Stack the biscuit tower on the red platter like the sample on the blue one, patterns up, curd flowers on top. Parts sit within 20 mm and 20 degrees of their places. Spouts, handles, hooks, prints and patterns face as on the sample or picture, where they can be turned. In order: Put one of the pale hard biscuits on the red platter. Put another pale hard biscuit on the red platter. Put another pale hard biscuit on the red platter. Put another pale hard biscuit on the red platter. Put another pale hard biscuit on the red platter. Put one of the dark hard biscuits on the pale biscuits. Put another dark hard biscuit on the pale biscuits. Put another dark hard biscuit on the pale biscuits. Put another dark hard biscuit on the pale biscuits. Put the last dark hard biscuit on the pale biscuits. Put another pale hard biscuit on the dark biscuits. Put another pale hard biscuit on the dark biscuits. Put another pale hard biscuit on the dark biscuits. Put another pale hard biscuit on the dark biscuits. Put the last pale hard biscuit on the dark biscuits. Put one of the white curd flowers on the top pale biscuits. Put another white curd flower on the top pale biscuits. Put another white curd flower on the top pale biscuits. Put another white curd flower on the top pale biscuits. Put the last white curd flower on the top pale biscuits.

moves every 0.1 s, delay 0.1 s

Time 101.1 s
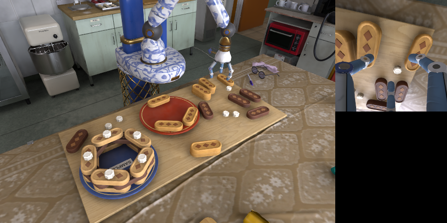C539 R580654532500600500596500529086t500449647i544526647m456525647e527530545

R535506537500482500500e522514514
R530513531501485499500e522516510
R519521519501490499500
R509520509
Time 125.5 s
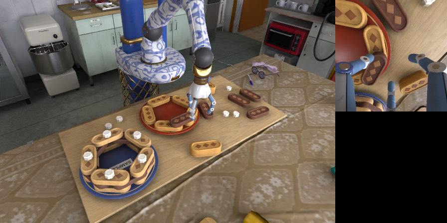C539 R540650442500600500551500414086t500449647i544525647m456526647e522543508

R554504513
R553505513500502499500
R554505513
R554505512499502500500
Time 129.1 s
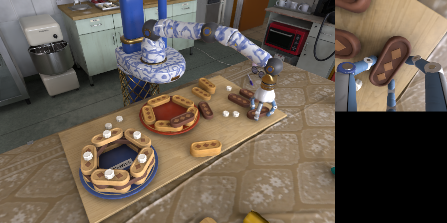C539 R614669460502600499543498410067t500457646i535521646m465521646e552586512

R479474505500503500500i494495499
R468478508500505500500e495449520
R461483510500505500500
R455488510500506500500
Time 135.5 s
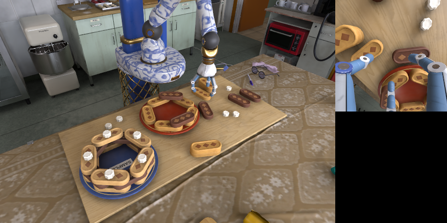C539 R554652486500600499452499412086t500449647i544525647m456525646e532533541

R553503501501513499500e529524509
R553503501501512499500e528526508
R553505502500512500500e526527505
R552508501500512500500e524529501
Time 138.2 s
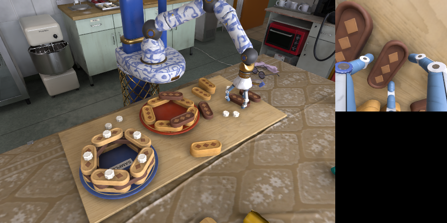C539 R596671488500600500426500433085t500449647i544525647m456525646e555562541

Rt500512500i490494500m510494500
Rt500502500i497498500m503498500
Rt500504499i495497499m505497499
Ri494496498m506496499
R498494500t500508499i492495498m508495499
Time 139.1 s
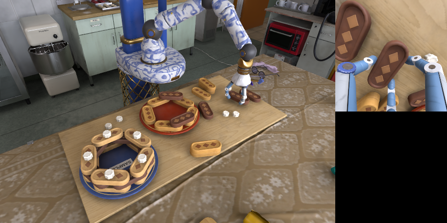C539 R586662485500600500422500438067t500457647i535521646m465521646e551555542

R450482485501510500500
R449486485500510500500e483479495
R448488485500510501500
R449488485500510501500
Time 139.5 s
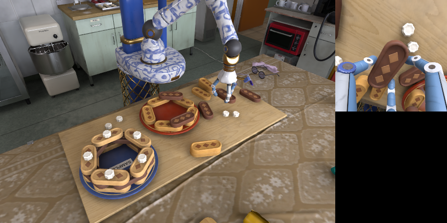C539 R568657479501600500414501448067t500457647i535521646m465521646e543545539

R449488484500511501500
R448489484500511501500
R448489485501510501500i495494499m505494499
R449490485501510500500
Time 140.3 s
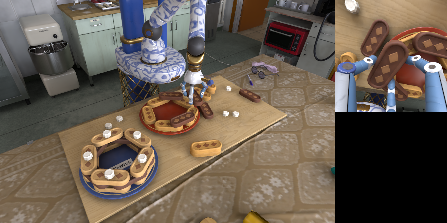C539 R528652467500600500403501474067t500457647i535520646m465520647e530536528

R492506498
hold
hold
R501500500
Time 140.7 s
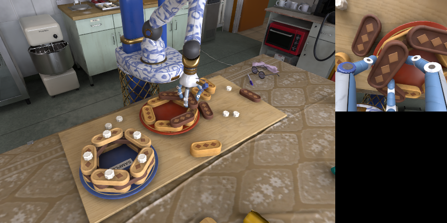C539 R526653466500600500403500475067t500457647i535520646m465520647e530537527

hold
R500501500
R500508499
R501515499
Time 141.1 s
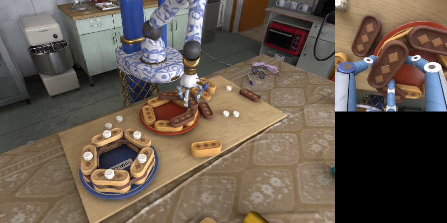C539 R526656466500600500403500475067t500457647i535520646m465520647e531538526

R501516499
R500512500
R500506500i496494499
hold
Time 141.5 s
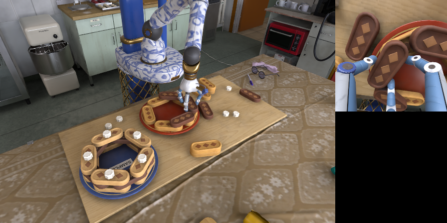C539 R527660466500600500403500475067t500457647i536520646m465520647e532541523

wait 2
R500500500t500504499i498497499m502497499
Rt500501500i500501500m499500500
Rt500499500i501501500
Rt500499500i501501500m498501500
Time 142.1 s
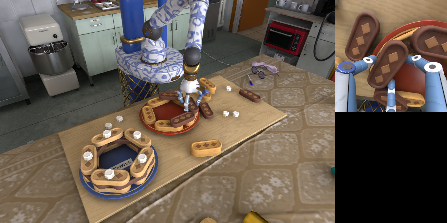C539 R527660466500600500403500475069t500456647i536521646m464521647e532541523

Rt500498500i502500500m498501500
Rt500497500i503501500m497501500
Rt500493500i508504500m493504500
Rt500494500i507504500
Rt500497500
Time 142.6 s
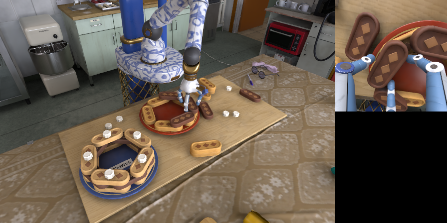C539 R527660466500600500403500475082t500449647i542524647m458524647e532541523

hold
R500493500
R500481500
R500468501
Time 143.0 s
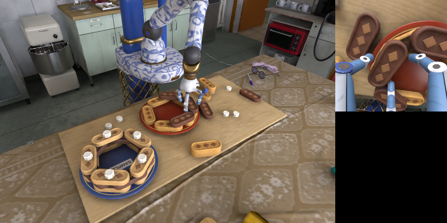C539 R527657466500600500403500475085t500449647i544525646m456525647e531539525

R499457501
R500450500
R502448500
R506449501
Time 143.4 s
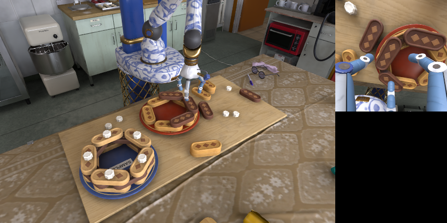C539 R527637466500600500403500475086t500449647i544525646m456525646e524530534

R510450501500501502500e489489521
R520456503500502503500e498495520
R533466505500502504500
R539488506500503504500
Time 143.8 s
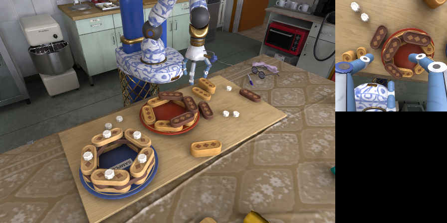C539 R535619467497600499403497477086t500449647i544525646m456525646e522527542

R538514506499503504500
R529535504499502503500
R517546503500501502500
R507551501
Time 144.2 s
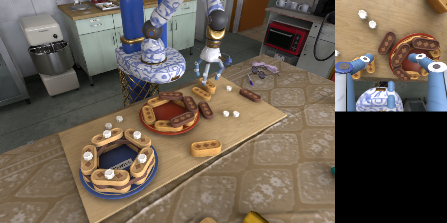C539 R547630469492600499402492480086t500449647i544525646m456525646e533535542

R502552500
R500546500
R499538500
R499525500e510512495
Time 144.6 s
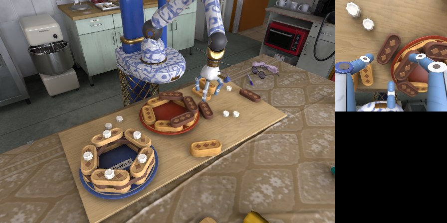C539 R547650469492600499402492481086t500449647i544525646m456525646e540542537

R500511500e506506499
hold
hold
R500500500
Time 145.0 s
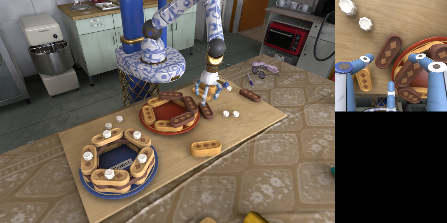C539 R547653469492600499402492481086t500449647i544525646m456525646e542544536

R500504500
R500511500
R500516499500501500500
R500518499
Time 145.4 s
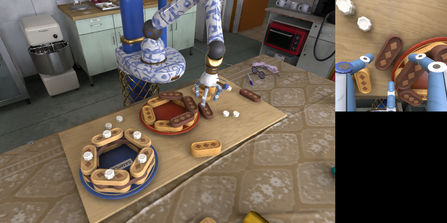C539 R547657469492600499402492481086t500449647i544525646m456525646e543546535

R500518499
R500518499
R500518499
R500517499
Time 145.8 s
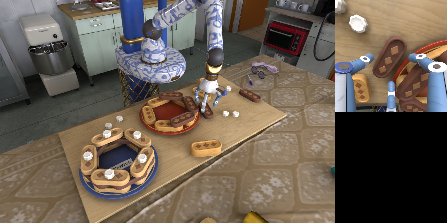C539 R547665469492600499402492481086t500449647i544525646m456525646e545550532

R501515500
R500511500
R500506500
R500502500
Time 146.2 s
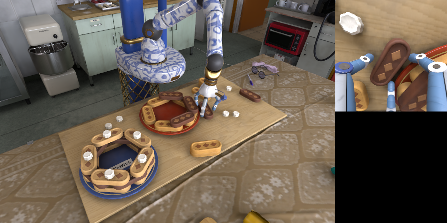C539 R548670469492600499402492481086t500449647i544525646m456525646e546553530

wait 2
Rt500503500i497499500m502499500
Rt500508500i492496500m507496500
Rt500512500i489494500m510494500
Rt500504500i497498500m503498500
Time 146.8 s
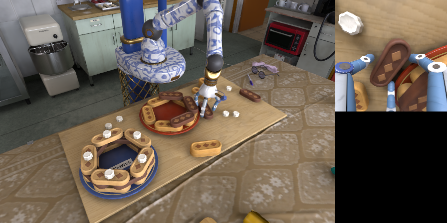C539 R548670469492600499402492481074t500456647i539523647m461522647e546553530

Rt500504499i495497499m506497499
Rt500505499i493495499m507496499
R500498500
R500488500t500507499i492495499m507496499
R499476500t500508499i493495499m506496499
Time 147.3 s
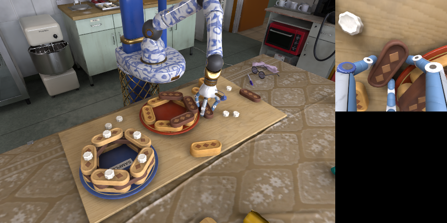C539 R548668469492600499402492481068t500457647i536521646m465521646e546552530

R496463501500501500500
R490455501500503500500
R478456502500505500500
R465464502500508500500
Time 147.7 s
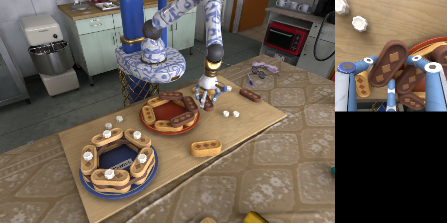C539 R545653469493600498402493484068t500457647i536522646m465521646e539542536

R455477503500510501500e482482505
R449488503501512501500t500507499i494494499m505495499e485487500
R447496503501512501500
R445500503500513500500
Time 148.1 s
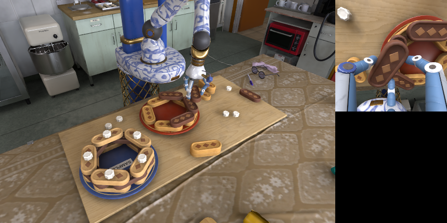C539 R526645470493600500400493499068t500457647i536522646m465521646e531535536

R446502504500512500500
R446502504500512501500
R446502503500512501500
R447503503500513501500
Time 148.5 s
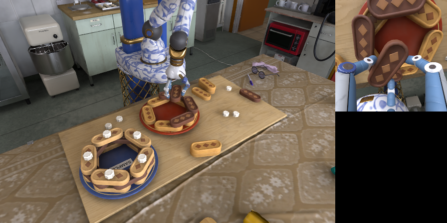C539 R500646471493600501402493519068t500457647i536521647m465521646e524531530

R447505503501513501500
R449508503501511501500i494493499
R461513502500508500500
R476517502500506500500
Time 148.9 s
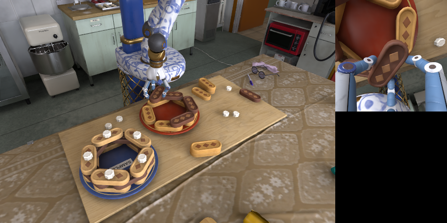C539 R481649472493600503406492533068t500457647i536521647m465521646e518532520

R490512501
hold
hold
R500499500
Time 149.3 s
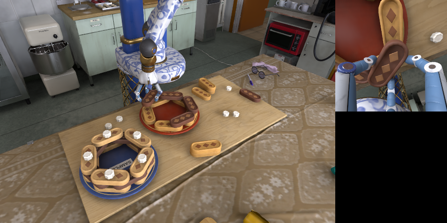C539 R477653472493600503407492537068t500457647i537521647m465520646e517534516

hold
R499501498
R498503497499499501500m504495499
R497504496
R498504496
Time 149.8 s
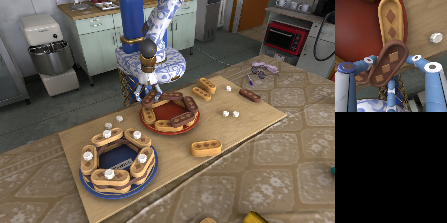C539 R477654471492600503407492536068t500457647i536521647m465520646e517534515

R499509497
R499513499
R500512500
R500508500
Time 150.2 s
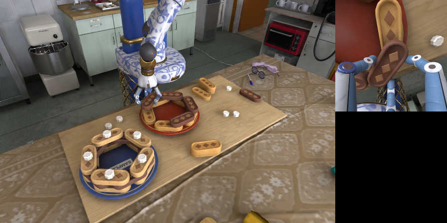C539 R476658470492600503407492536068t500457647i536521647m465520646e517537511

R500504500
hold
hold
Rt500505499i496495499m502496500
Rt500502500i499498500m501499500
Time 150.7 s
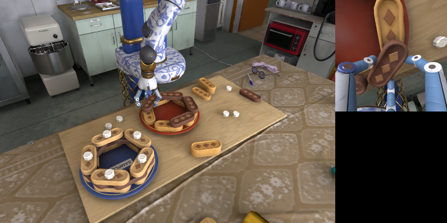C539 R476659470492600502407492536069t500456647i537521647m464520647e517537511

Rt500499500i501500500m499500500
Rt500499500i501501500m499501500
Rt500498500i502501500m498501500
Rt500498500i502501500m498501500
Rt500495500i505503500m494503500
Rt500494500i506503500m493504500
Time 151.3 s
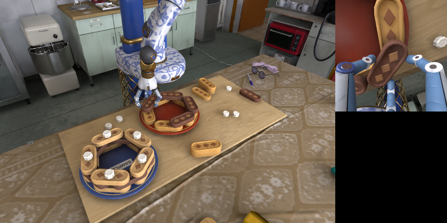C539 R476659470492600502407492536077t500452647i540523647m460522647e517537511

Rt500496500
hold
R500498500
R502487501
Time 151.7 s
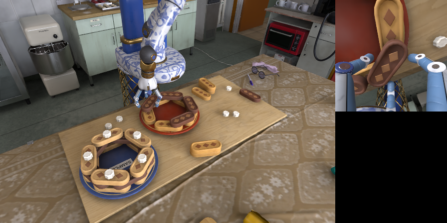C539 R476659470492600502407492536085t500449647i544525647m456525647e517537511

R508476502500498499500e505490520
R524474506501495499500t500500499e510488530
R540480508501491499500
R550488510501489499500
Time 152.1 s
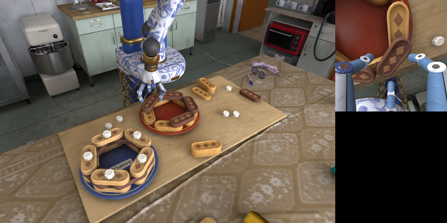C539 R485650472493600502405493529085t500449647i544525647m456525647e520532522

R553495511501489499500
R554499511501489499500
R554501511500489499500
R554501511500488498500
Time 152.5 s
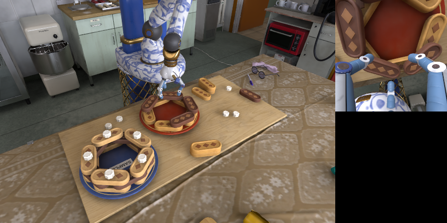C539 R508649477494600502401493513085t500449646i544525647m456525647e526531534

R554501511501488498500
R554501511501489498500
R554501511500489498500
R554501511500489498500
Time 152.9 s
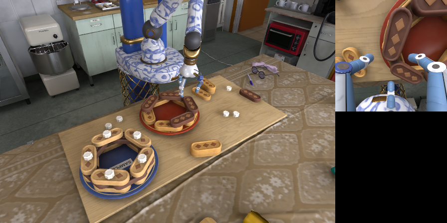C539 R531649482495600501400495497085t500449646i544525647m456525647e530533542

R554501511500489498500e516510515
R554501510500488499500e516512514
R554501511500488499500e515511511
R554501511500489498500e514512508
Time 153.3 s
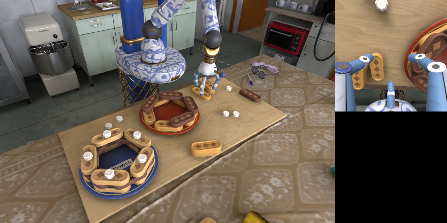C539 R554650487496600501402496480085t500449646i544525647m456525647e537537548

R554501511500489498500
R554501510500489498500
R554501510500489498500
R553501510500488498500
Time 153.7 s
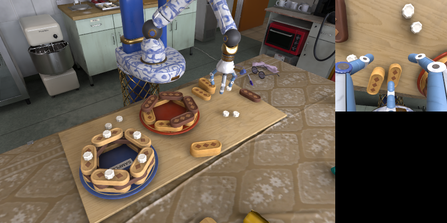C539 R579650493497600500407498462085t500449646i544525647m456525647e544543551

R554501511500488498500
R554502511500489498500
R553504510500489498500
R552510510500489498500
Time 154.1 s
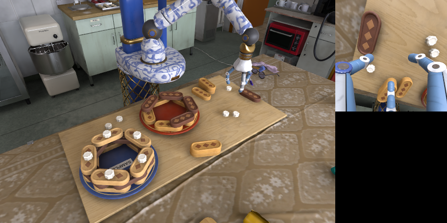C539 R599651498498600500414499449085t500449646i544525647m456525647e550552551

R547517509500490499500
R532524505500493499500e515530496
R516527501
R504518499
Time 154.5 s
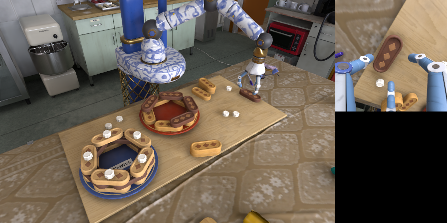C539 R613660501499600500420499440085t500449646i544525647m456525647e557565549

R500507499
hold
hold
R500506499
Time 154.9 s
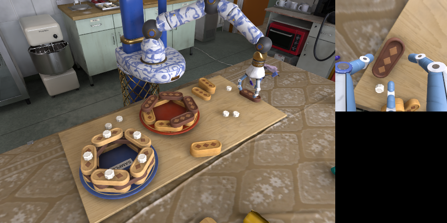C539 R613662501500600500420500441085t500449646i544525647m456525647e557566549

R500512499
R500516500
R500515500
R500513500
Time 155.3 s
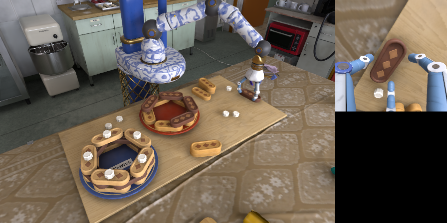C539 R614668501500600500420500441085t500449646i544525647m456525647e559569548

R500509500
R500504500
hold
hold
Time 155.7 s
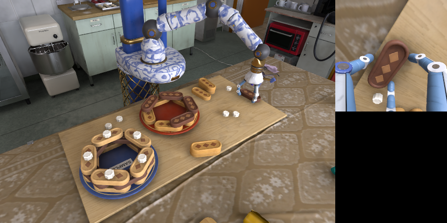C539 R613671501500600500420500441085t500449646i544525647m456525647e559570548

Rt500503500i498499500m503499500
Rt500509500i493496500m507496500
Rt500512500i490494500m511494500
Rt500504500i497499500m503499500
Rt500503500i495498499m505497499
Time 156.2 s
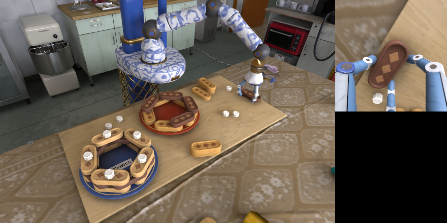C539 R614670501500600500420500441071t500457647i538522647m463522647e559570548

Rt500504499i494496498m506496498
R500498500
R499488500t500507499i493495499m507495499
R497476499
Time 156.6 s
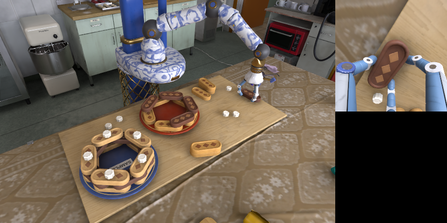C539 R613669501500600500420500441068t500457646i536521646m464521646e559569548

R489466495500499500500
R478462490t500507499
R466468484500498500500
R457478480500498500500
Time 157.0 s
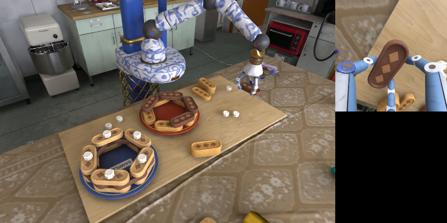C539 R605655497500600500421500439068t500457646i536521646m464521646e553557548

R452487477500498500500e483475495
R451492477500497501500
R451494477500497501500
R450495476500497501500
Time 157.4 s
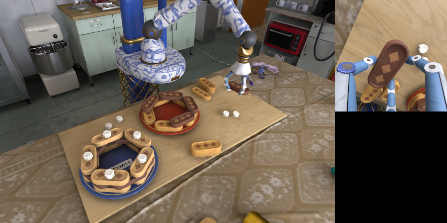C539 R585651487501600500423500436068t500457646i536521646m464521646e545547545

R450495477
R451495477500498501500
R451495477500497501500
R451495477500497500500
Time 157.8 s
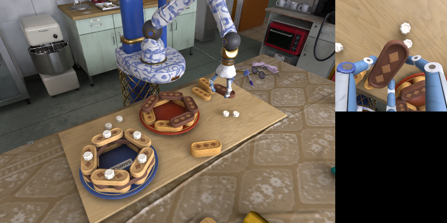C539 R562649475500600500426500433068t500457646i536521646m464521646e538540538

R451494477500497500500e484490484
R451494477
R451495477500498501500i495495499m505494499
R451495477500497501500
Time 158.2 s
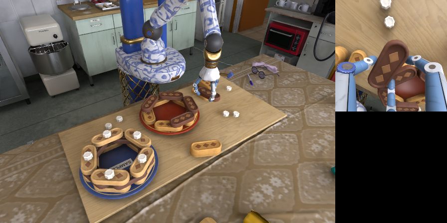C539 R544647466501600499428500431068t500457646i536521646m464521646e530536531

R451495477500497501500
R452495477500497500500
R451495477500498500500
R451495477500498501500
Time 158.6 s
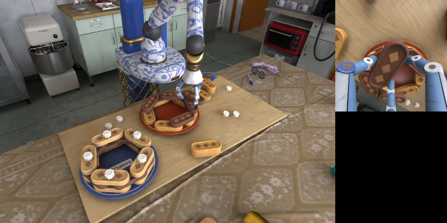C539 R521645455501600500431500427068t500457646i536521646m464520646e522534522

R451494477500497501500
R451495477e485504479
R451496477500498500500e485506477
R452499477500497500500i496494499m506495499
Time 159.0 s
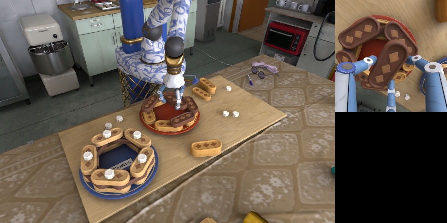C539 R503643446500600500434500425068t500457646i536521646m464520646e516535513

R453505478
R457514480500498501500
R472522487
R487526494
